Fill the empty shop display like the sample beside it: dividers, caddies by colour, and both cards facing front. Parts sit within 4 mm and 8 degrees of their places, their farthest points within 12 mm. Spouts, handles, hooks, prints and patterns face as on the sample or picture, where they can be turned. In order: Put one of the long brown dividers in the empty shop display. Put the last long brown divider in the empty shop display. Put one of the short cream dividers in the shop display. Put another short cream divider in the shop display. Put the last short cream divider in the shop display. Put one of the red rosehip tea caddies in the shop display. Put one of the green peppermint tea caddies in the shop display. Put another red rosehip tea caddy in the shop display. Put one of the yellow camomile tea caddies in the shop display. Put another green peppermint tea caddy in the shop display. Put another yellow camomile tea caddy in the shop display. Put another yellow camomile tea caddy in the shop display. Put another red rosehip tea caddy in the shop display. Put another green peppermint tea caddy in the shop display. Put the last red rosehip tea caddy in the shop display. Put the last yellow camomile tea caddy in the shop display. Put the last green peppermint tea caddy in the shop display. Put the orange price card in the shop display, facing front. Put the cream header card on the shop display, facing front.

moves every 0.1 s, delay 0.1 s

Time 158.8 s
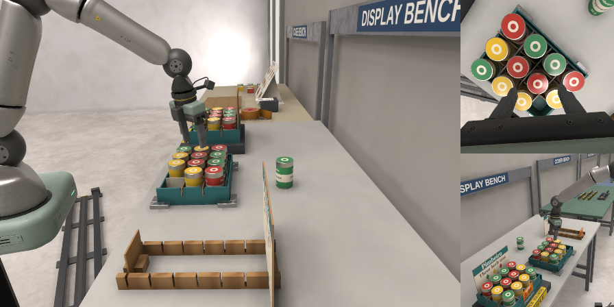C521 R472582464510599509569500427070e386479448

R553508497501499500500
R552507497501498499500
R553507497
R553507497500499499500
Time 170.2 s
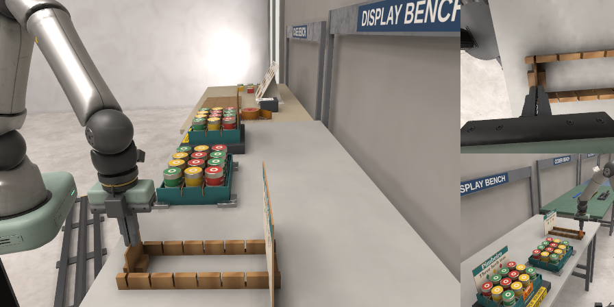C521 R445602377500600500600500496002e395482420

R500494500
R500487500
R500479501
R500472507
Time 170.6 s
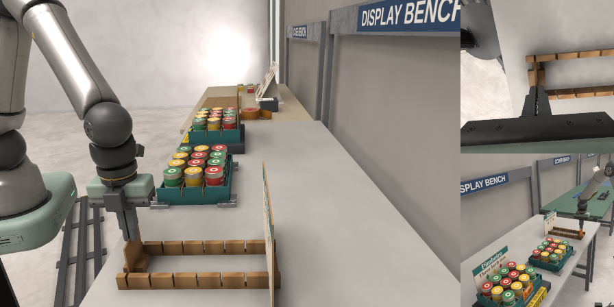C521 R445598377500600500600500496002e393481421

R500469515
R500473526
R501478538501500500500
R501484547
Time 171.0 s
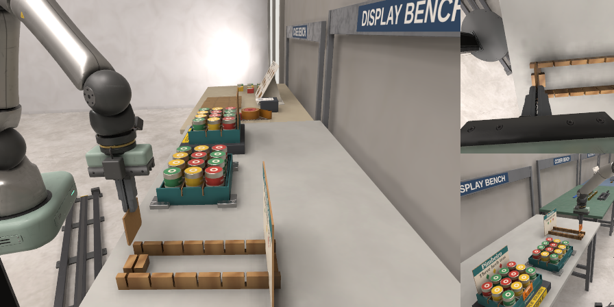C521 R445585386500600500600500496002e383477425

R501489552501500500500
R502491553502500500500
R502491553
R501491554502501500500
